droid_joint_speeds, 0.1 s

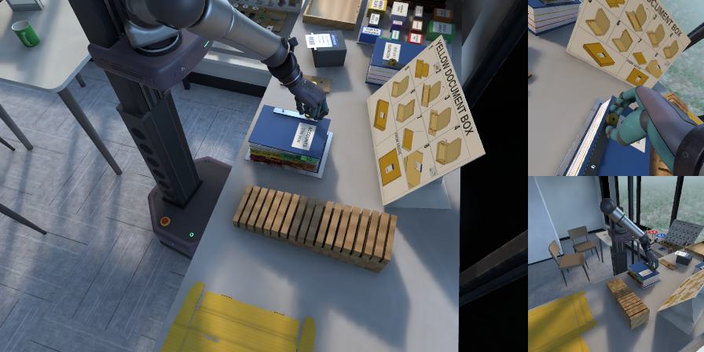R joints 34 61 52 122 46 -42 -74, 490 100 108, -1 0 -100, 99 16 -1, 30, tips 15 24 124, 24 69 126, 6 69 125, -10 40 66, -21 39 60. Torso joints 891. Base. Camera 708 -597 882, -26 47 -84, 89 45 -2

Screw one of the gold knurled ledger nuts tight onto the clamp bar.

[0.00, 0.00, -0.02, -0.01, -0.03, 0.04, -0.03, 0.69, 0.000, 0.000, 0.000, 0.000, 0.000, 0.000, 0.000, 0.000, 0.000, 0.000, 0.000, 0.000, 0.000, 0.000, 0.000, 0.000, 0.000, 0.000, 0.00]
